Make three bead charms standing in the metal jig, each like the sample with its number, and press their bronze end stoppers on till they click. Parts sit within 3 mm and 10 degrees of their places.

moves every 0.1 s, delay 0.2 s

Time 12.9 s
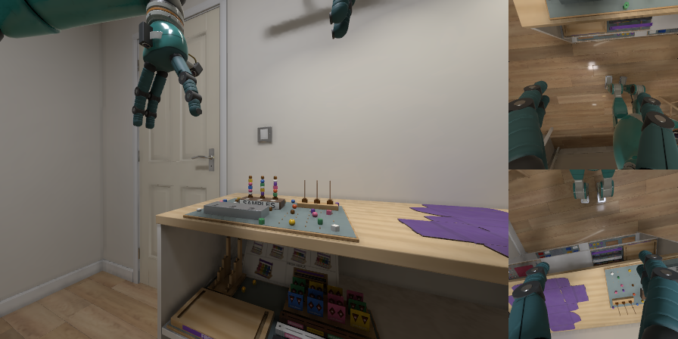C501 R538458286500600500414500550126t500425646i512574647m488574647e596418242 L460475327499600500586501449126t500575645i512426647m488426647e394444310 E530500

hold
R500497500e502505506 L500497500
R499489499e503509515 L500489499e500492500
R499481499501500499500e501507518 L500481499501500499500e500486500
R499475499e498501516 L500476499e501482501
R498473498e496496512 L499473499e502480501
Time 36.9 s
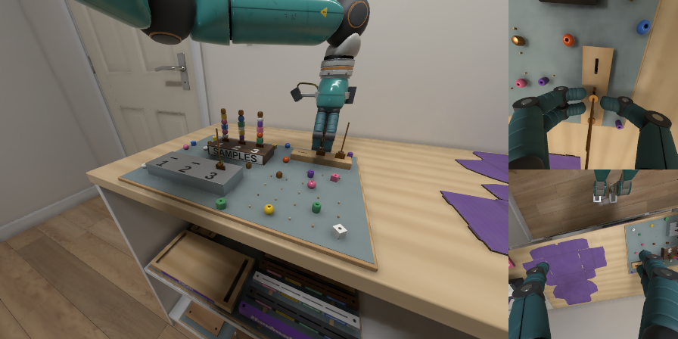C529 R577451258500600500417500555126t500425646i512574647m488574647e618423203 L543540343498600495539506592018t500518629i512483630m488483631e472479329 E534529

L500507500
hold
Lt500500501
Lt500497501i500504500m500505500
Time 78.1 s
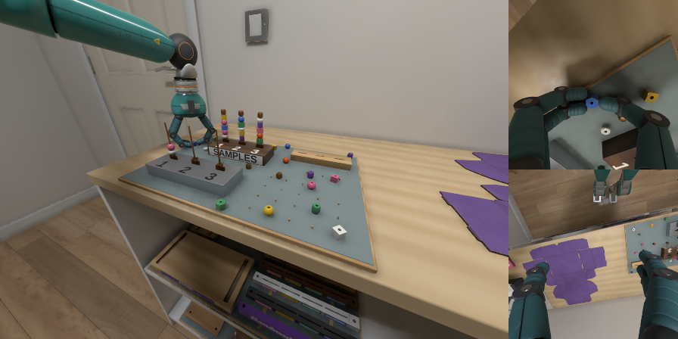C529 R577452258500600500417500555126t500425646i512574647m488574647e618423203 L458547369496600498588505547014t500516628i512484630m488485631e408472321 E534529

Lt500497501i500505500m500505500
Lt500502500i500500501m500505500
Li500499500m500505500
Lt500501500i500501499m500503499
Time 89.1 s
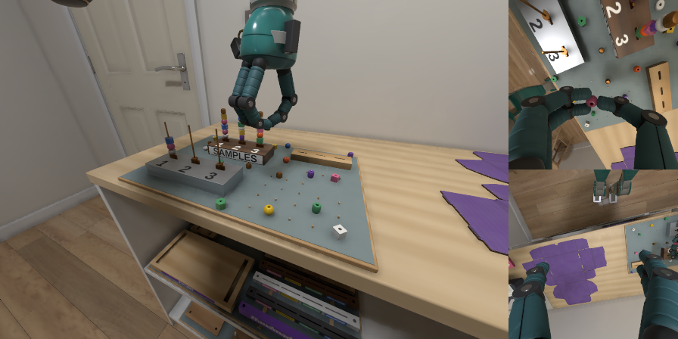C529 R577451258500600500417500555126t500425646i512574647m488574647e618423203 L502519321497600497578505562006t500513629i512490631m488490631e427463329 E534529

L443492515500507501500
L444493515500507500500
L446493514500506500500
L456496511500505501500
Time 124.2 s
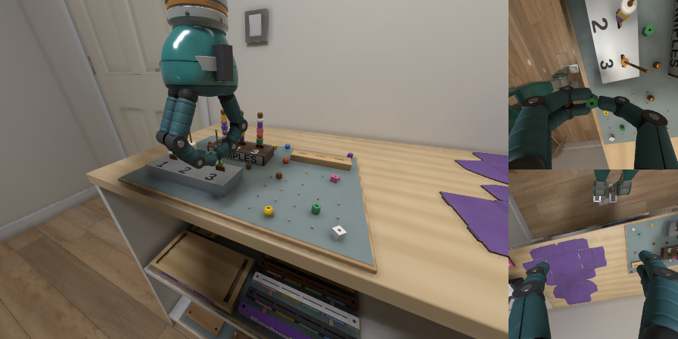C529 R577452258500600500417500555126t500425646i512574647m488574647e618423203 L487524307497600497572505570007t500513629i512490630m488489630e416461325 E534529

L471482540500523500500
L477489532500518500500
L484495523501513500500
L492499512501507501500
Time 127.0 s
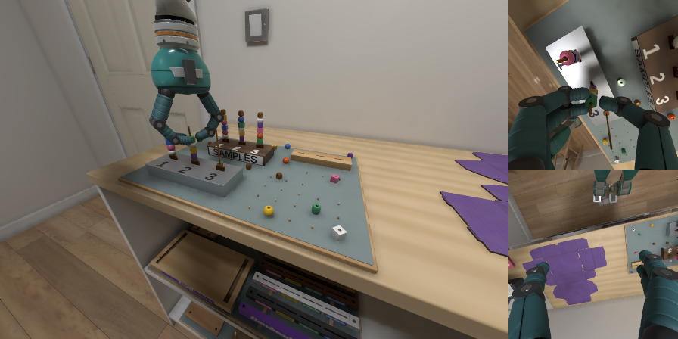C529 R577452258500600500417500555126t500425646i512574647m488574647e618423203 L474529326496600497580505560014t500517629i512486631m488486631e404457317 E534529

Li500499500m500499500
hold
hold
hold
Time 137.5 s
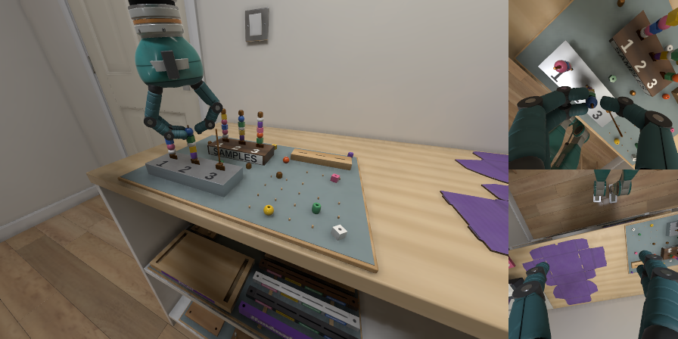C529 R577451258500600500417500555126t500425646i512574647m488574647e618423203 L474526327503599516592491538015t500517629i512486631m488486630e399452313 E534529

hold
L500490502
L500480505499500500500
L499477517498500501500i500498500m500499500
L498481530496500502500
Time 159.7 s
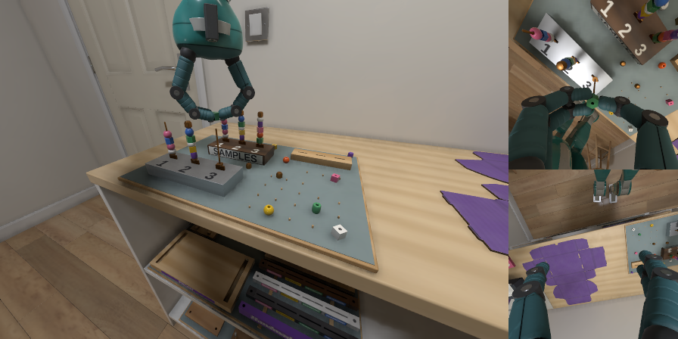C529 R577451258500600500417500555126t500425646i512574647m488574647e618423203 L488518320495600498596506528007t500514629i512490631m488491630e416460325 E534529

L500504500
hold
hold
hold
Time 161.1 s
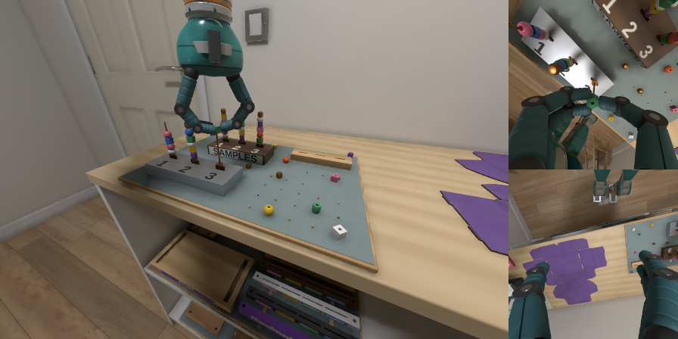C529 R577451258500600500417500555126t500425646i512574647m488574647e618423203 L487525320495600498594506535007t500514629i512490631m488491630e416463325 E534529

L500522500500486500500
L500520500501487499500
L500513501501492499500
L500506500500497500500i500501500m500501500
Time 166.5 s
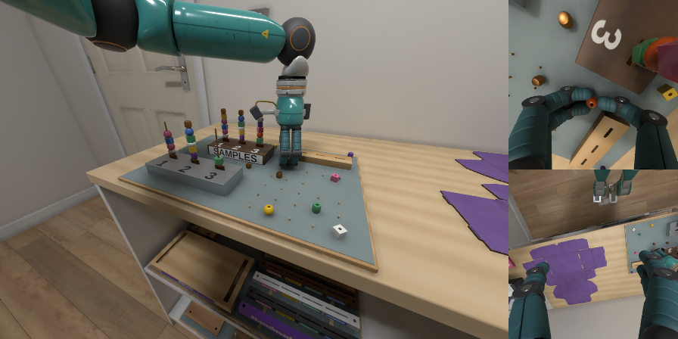C529 R577451258500600500417500555126t500425646i512574647m488574647e618423203 L522547341500600495502505600006t500513629i512491631m488490631e449480332 E534529

L499491499500502500500
L495479497500509500500
L488470493500518500500
L476467486500529499500
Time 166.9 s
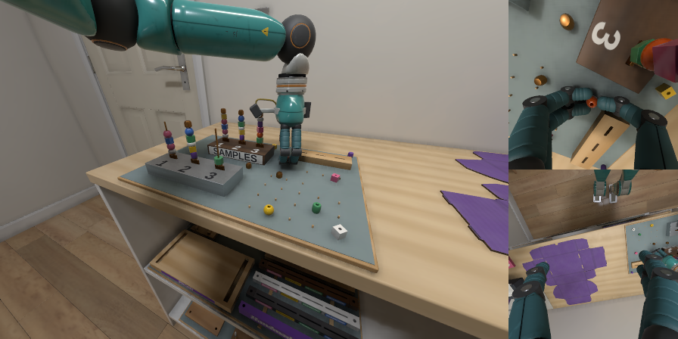C529 R577451258500600500417500555126t500425646i512574647m488574647e618423203 L522544340500600494505506600006t500513629i512491631m488490631e448478332 E534529

L464467479500537499500
L459468476501540500500
L458469475501541500500
L457470475500542500500e461474489
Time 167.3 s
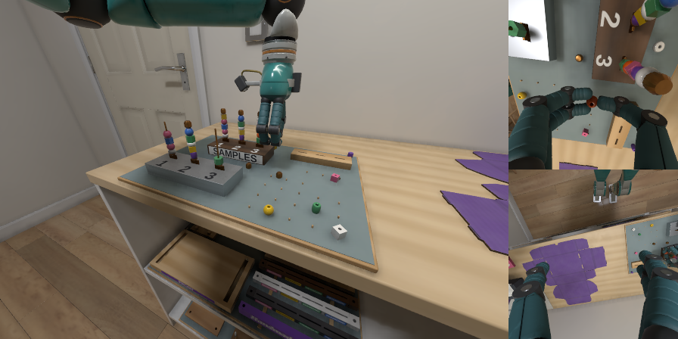C529 R577451258500600500417500555126t500425646i512574647m488574647e618423203 L509529333498600496550505587006t500513629i512491631m488490631e434469331 E534529

L458472476499540501500e464474487
L466479480499532501500e470479487
L476488485499523501500
L488494493500512500500
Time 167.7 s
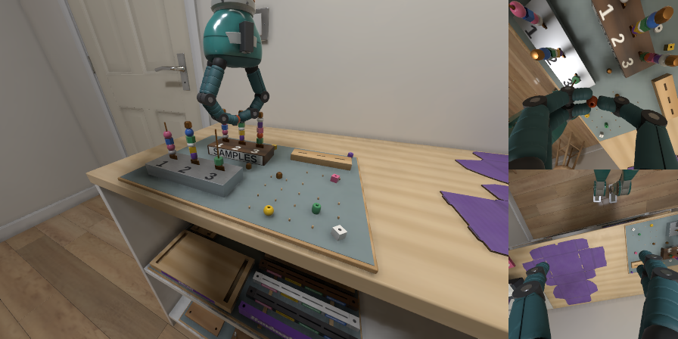C529 R577452258500600500417500555126t500425646i512574647m488574647e618423203 L491517322496600498590505543006t500513629i512491631m488490631e418459326 E534529

hold
hold
L500500500
L500501500
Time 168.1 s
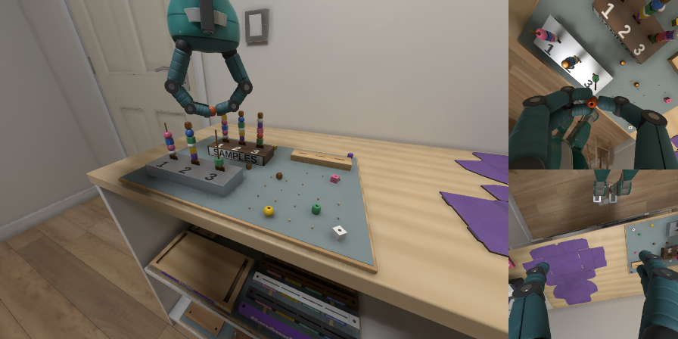C529 R577452258500600500417500555126t500425646i512574647m488574647e618423203 L487515320495600499596505529006t500513629i512491631m488490631e415457324 E534529

L501505501
L502509503
L501511503
L500510501
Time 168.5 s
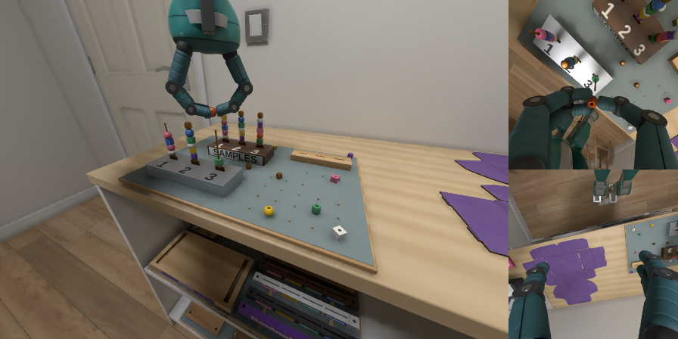C529 R577452258500600500417500555126t500425646i512574647m488574647e618423203 L487517320495600499596505529006t500513629i512491631m488490631e416458324 E534529

L500508500
L500506500
L500505500
L500507500
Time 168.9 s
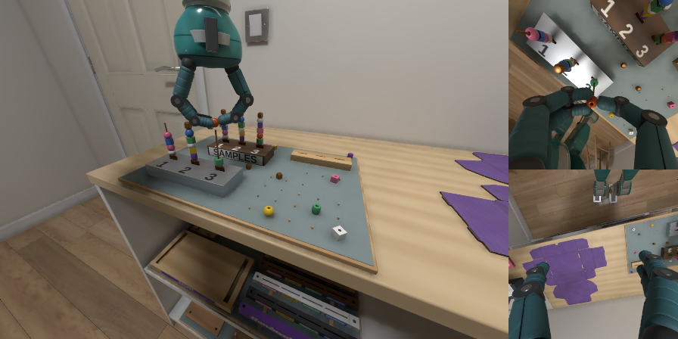C529 R577452258500600500417500555126t500425646i512574647m488574647e618423202 L487521320495600499596505529006t500513629i512491631m488490631e416460324 E534529

L500514500
L500522500
L500526501
L500525501
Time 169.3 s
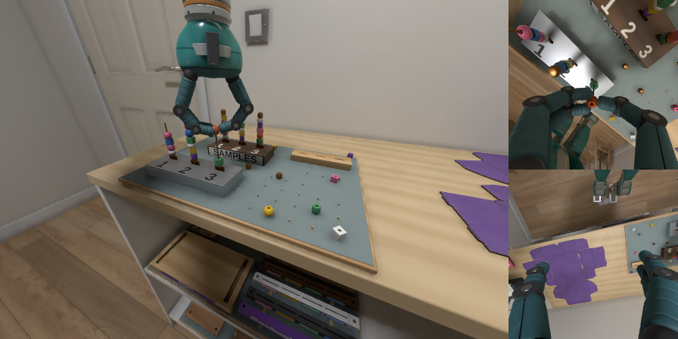C529 R577452258500600500417500555126t500425646i512574647m488574647e618423203 L487525320495600498596505529006t500513629i512491631m488490631e416463325 E534529

L500516500
L500507500t500499500i500501499
Lm500501500
Lt500501500i500499500m500499500
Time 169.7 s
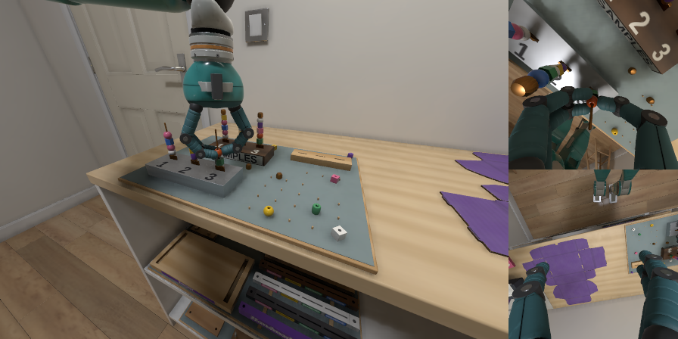C529 R577452258500600500417500555126t500425646i512574647m488574647e618423202 L487534321495600498596505529006t500513629i512491631m488490631e416466325 E534529

Lt500502500i500497500m500498500
Lt500504500i500496500m500496500
Li500496500m500496500
Lt500501500i500496500m500496500
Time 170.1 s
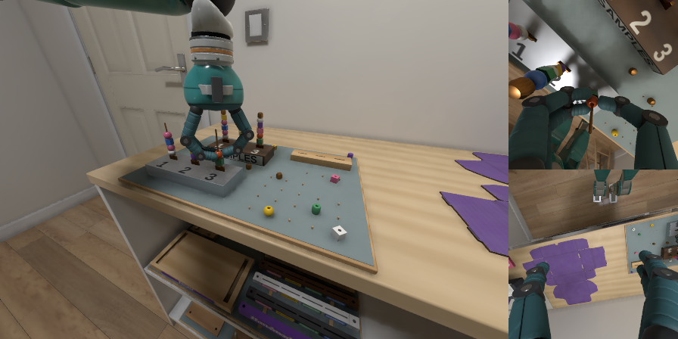C529 R577452258500600500417500555126t500425646i512574647m488574647e618423203 L487534321495600498596505529009t500515630i512489631m488489631e416466325 E534529

Li500497500m500498500
hold
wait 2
L500486500
L500471500500498500500
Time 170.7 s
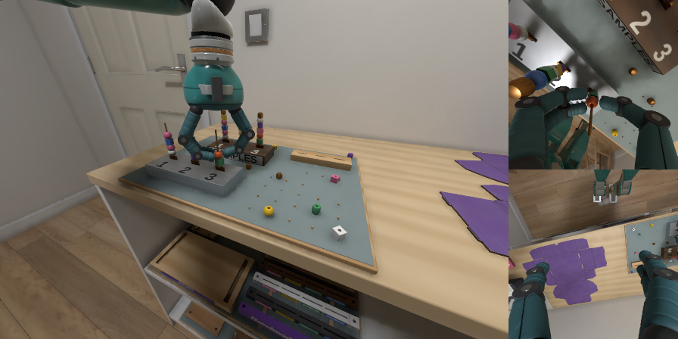C529 R577452258500600500417500555126t500425646i512574647m488574647e618423202 L487534321495600499596505529015t500517630i512485631m488485631e416466325 E534529

L504459500500491500500
L510455499499483500500
L522462500499478501500e523489509
L535475500499477501500
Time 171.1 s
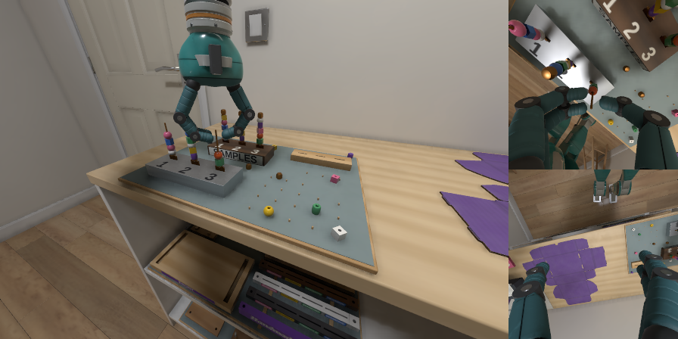C529 R577452258500600500417500555126t500425646i512574647m488574647e618423202 L488520321496600499592504538015t500517630i512484631m488485631e417460325 E534529

L547487500499475500500
L554496500499472500500
L558500500500470501500
L558501500500470501500
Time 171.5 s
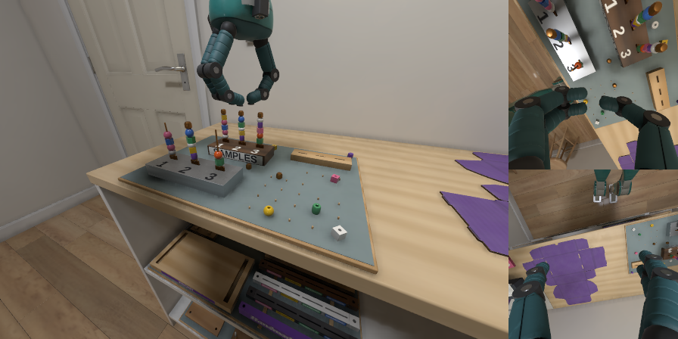C529 R577452258500600500417500555126t500425646i512574647m488574647e618423203 L505511321496600496572505569015t500517630i512484631m488485631e437461332 E534529

L557502500500471500500
L554505500500471500500
L544515500500474499500
L533527500500477499500
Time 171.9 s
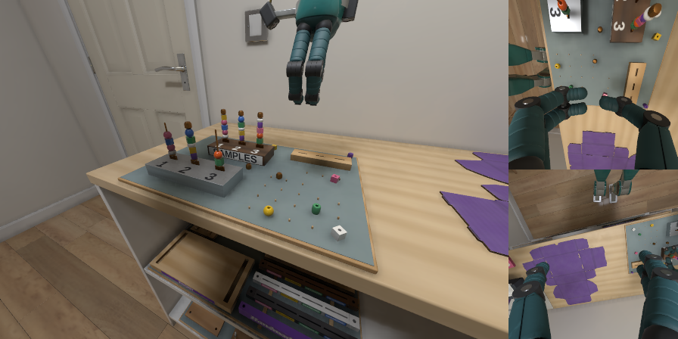C529 R577452258500600500417500555126t500425646i512574647m488574647e618423203 L531511321497600494534506594015t500517630i512484631m488485631e462464332 E534529

L519541500501480500500
L509548500501484500500
L502545500500491499500
L500534501
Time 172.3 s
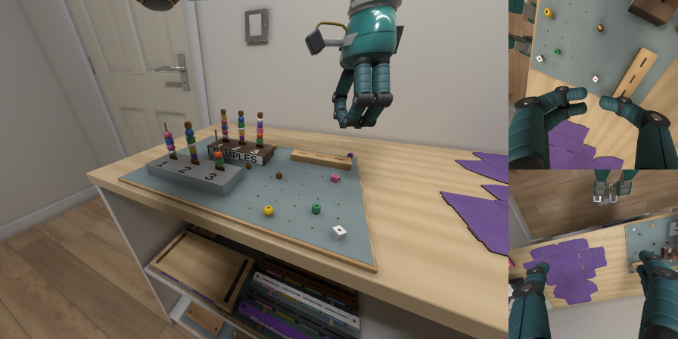C529 R577452258500600500417500555126t500425646i512574647m488574647e618423203 L543525321499600495501505600015t500517630i512484631m488485631e470472330 E534529

L500519500
hold
L499500500
hold
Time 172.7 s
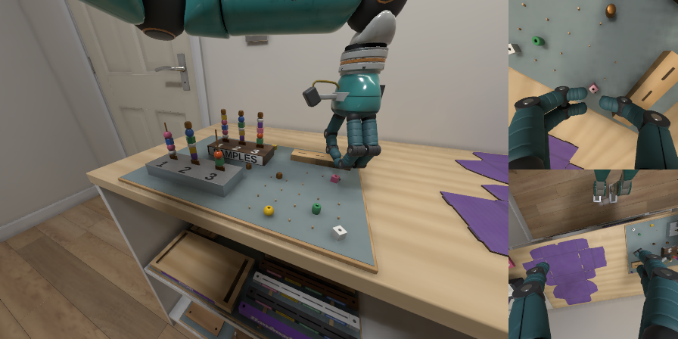C529 R577452258500600500417500555126t500425646i512574647m488574647e618423203 L544537321500600494496506600015t500517630i512484631m488485631e470477330 E534529

hold
hold
L499507500
L499515500500501500500
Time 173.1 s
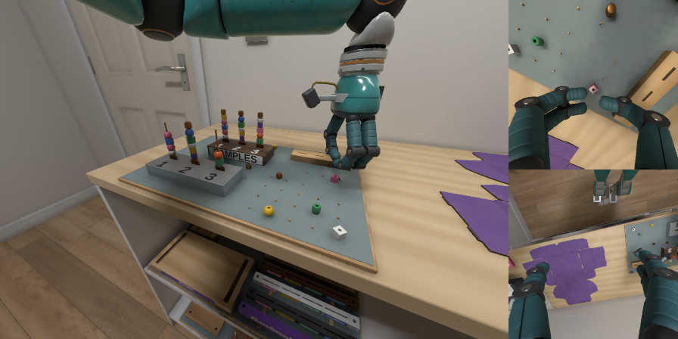C529 R577452258500600500417500555126t500425646i512574647m488574647e618423203 L544537321500600494497506600015t500517630i512484631m488485631e469477330 E534529

L499520500
L500519500
L500514500
L500508500
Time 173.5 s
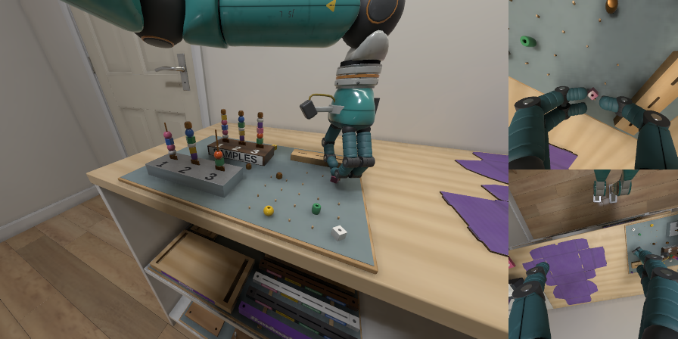C529 R577452258500600500417500555126t500425646i512574647m488574647e618423203 L543544322500600494497506600015t500517630i512484631m488485631e469481329 E534529

hold
hold
Lt500496501i500505500m500505500
Lt500495501
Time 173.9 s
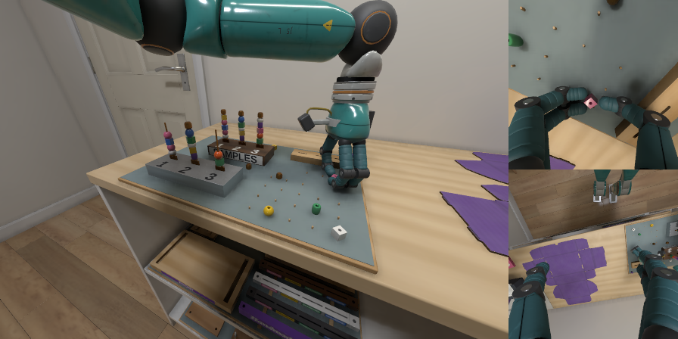C529 R577452258500600500417500555126t500425646i512574647m488574647e618423203 L543547322500600494498506600015t500516629i512484631m488485631e469482329 E534529

Lt500495500i500505500m500505500
Lt500496500i500506500m500506500
Lt500501499i500501499m500501499
Lt500500499i500501499m500501499
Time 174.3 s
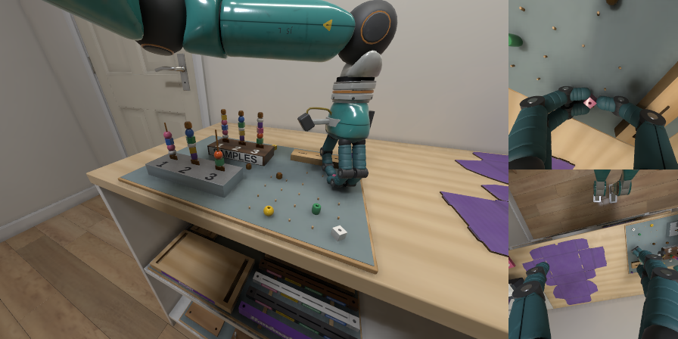C529 R577452258500600500417500555126t500425646i512574647m488574647e618423203 L543547322500600494498506600006t500513630i512490632m488490632e469482329 E534529

hold
Li500501499m500502499
Lt500499500
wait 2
L500496500
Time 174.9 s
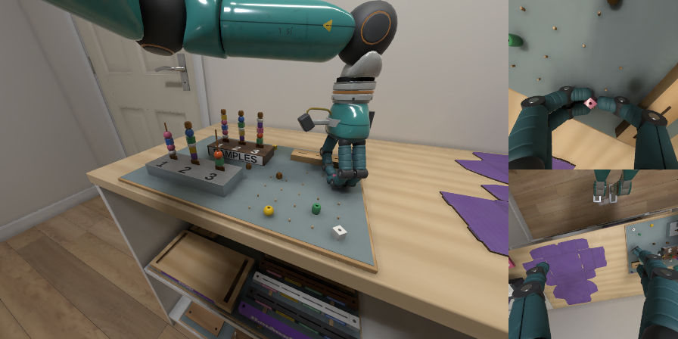C529 R577452258500600500417500555126t500425646i512574647m488574647e618423203 L543547322500600494498506600007t500513629i512490630m488490631e469482329 E534529

L498491500500501500500
L491484500501508500500
L480478499500516500500
L465474500500524500500
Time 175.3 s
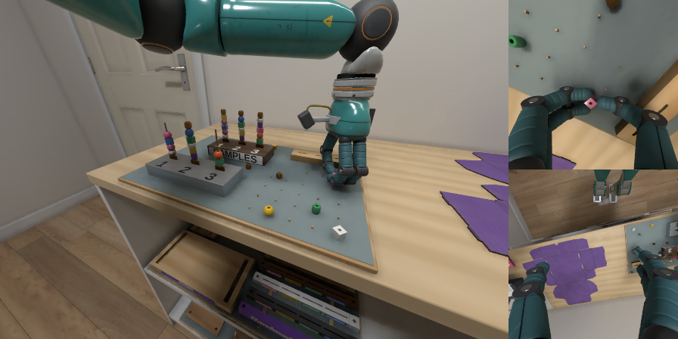C529 R577452258500600500417500555126t500425646i512574647m488574647e618423203 L542544321500600495500505600007t500513629i512490630m488490631e467480330 E534529

L453474500500531500500
L448474499500535500500e452477505
L447474499500535500500
L447473499500535500500
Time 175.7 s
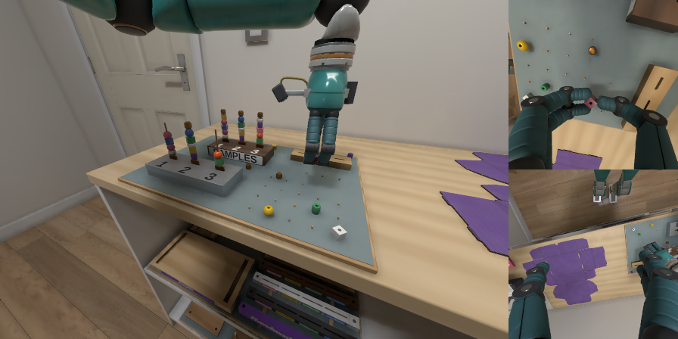C529 R577452258500600500417500555126t500425646i512574647m488574647e618423203 L525533321498600495539505592007t500513629i512490630m488490631e450471333 E534529

L447474499500535500500
L448474499500534500500
L450476499500532501500
L461484499500525501500
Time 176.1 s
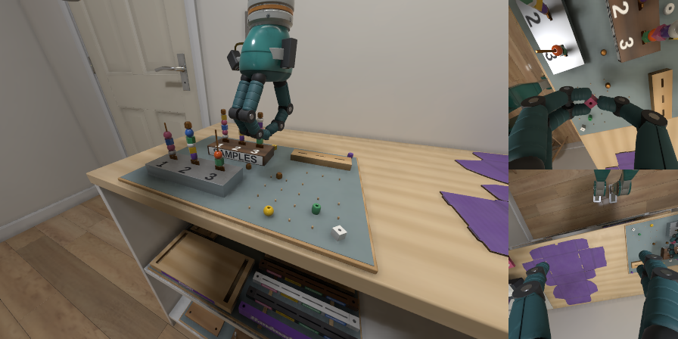C529 R577452258500600500417500555126t500425646i512574647m488574647e618423203 L502521320497600497580504559007t500513629i512490630m488490631e427461329 E534529

L474491499500517501500
L488496500499509501500
L497499500499503500500
hold
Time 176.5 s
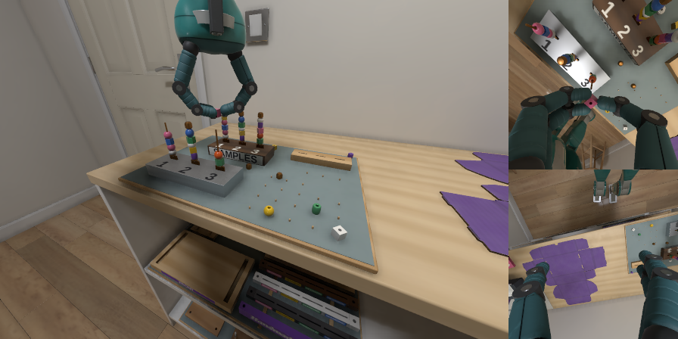C529 R577452258500600500417500555126t500425646i512574647m488574647e618423203 L487515320495600499595505530007t500513629i512490630m488490631e415456324 E534529

hold
L502505502
L503511503
L502512502
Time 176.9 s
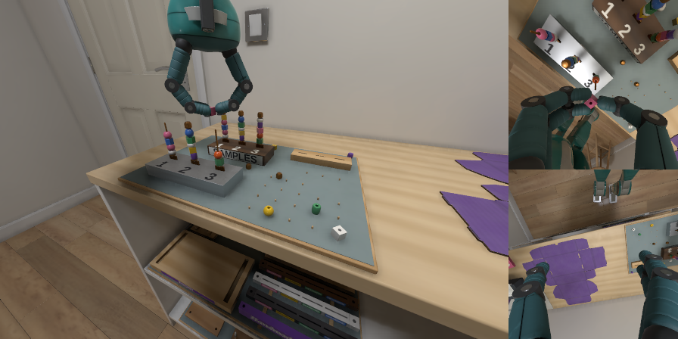C529 R577452258500600500417500555126t500425646i512574647m488574647e618423203 L487515320495600498596505528007t500513629i512490630m488490631e415456324 E534529

L501510501
L500508500
L500506500
L500505500
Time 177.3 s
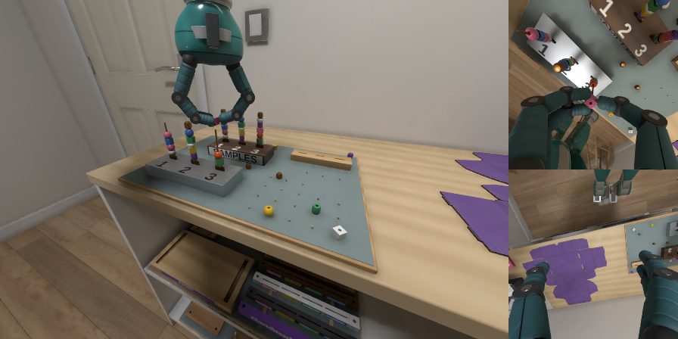C529 R577452258500600500417500555126t500425646i512574647m488574647e618423203 L488520320495600498596505529007t500513629i512490630m488490631e416458325 E534529

L500506500500497500500
L500508500500485500500e500499500
L500511501500472500500
L500511502500466499500
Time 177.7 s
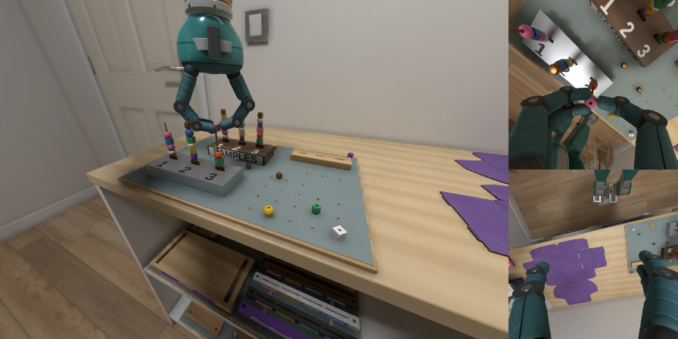C529 R577452258500600500417500555126t500425646i512574647m488574647e618423203 L488523320495600498594505533007t500513629i512490630m488490631e416459325 E534529

L499511502500465499500
L499512501500465499500
L499512501500467500500
L500508501500480500500
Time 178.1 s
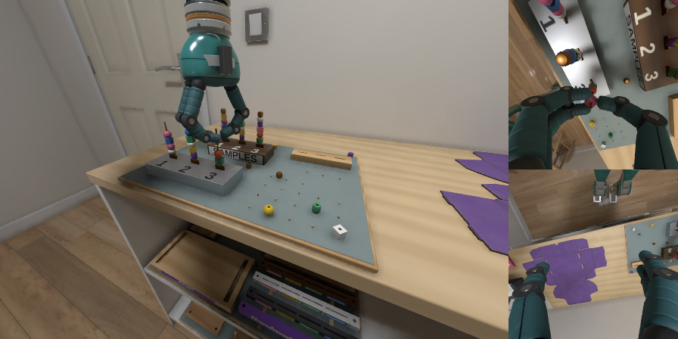C529 R577451258500600500417500555126t500425646i512574647m488574647e618423203 L487527321498600496566504575007t500513629i512490630m488490631e415460324 E534529

L500504500500493500500i500501500m500501499
Lt500499500i500501500m500501500
Lt500501500i500499500m500499500
Lt500502500i500498500m500498500
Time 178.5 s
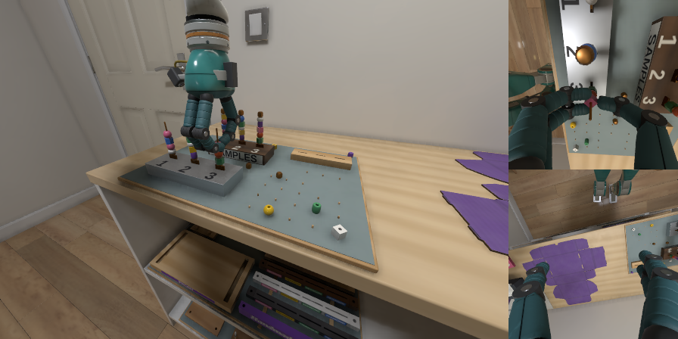C529 R577451258500600500417500555126t500425646i512574647m488574647e618423203 L487530321499600496545504589007t500513629i512490631m488490631e414461324 E534529

Lt500504500i500496500m500496500
hold
Lt500501500i500497500m500496500
Li500498500
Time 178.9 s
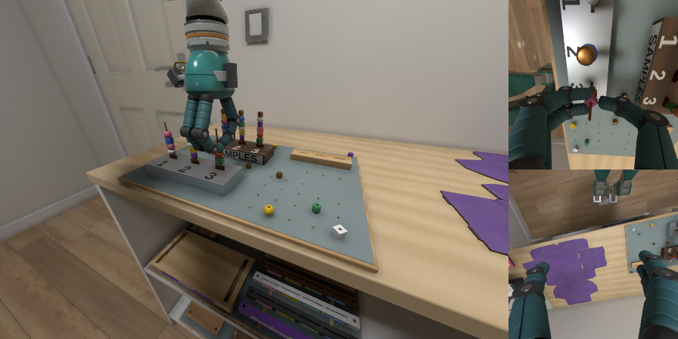C529 R577451258500600500417500555126t500425646i512574647m488574647e618423203 L487530321499600496545504589012t500516630i512487631m488487631e414461324 E534529

hold
hold
hold
hold
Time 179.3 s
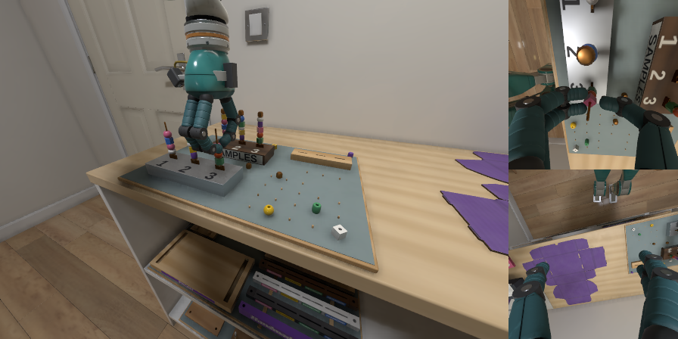C529 R577451258500600500417500555126t500425646i512574647m488574647e618423203 L487530321499600496545504589015t500517629i512485631m488484631e414461324 E534529

hold
L500486500500501500500
L502470500500503500500
L510460503500510500500
L520459507500518500500e520490508
L535470512500521500500e537499515
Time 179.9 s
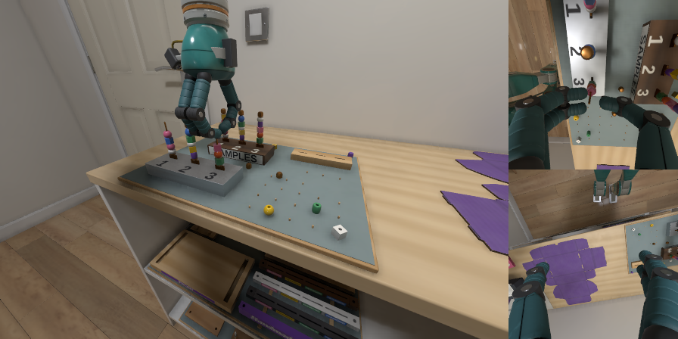C529 R577451258500600500417500555126t500425646i512574647m488574647e618423203 L489519322499600496551504586015t500517629i512485631m488484631e415457324 E534529

L547485516500522500500e550507518
L554496518500523501500e557510516
L557498519500523500500
L557501518500523500500
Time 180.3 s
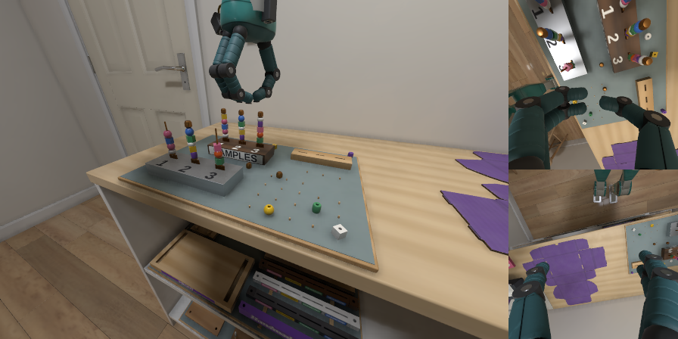C529 R577451258500600500417500555126t500425646i512574647m488574647e618422203 L508510329497600497577504564015t500517629i512485631m488484631e436459331 E534529

L556502519501524500500
L557501520501524499500
L556501519501523499500
L555502518501522499500
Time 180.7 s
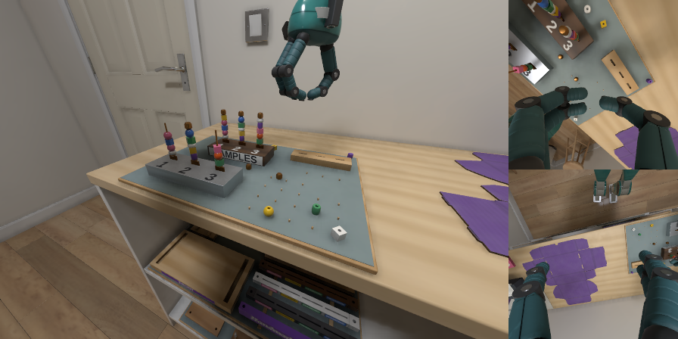C529 R577452258500600500417500555126t500425646i512574647m488574647e618423203 L533511337495600497595505532015t500517629i512485631m488484631e462462332 E534529

L554503518501522499500
L548512517502521499500
L541523515502520499500
L527539510502517499500
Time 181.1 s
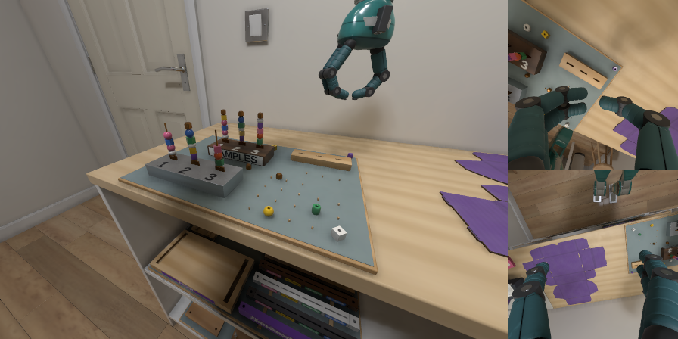C529 R577452258500600500417500555126t500425646i512574647m488574647e618423202 L556513345495600499600505499015t500517629i512485631m488484631e489462324 E534529

L513550506502514499500
L504550504501509499500
L501540502
L500524500
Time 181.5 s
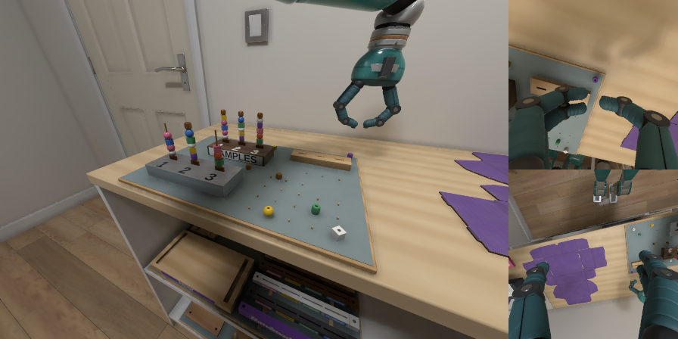C529 R577452258500600500417500555126t500425646i512574647m488574647e618423203 L564531348495600500597505477015t500517629i512485631m488484631e499470317 E534529

L500509500
hold
hold
L501507500
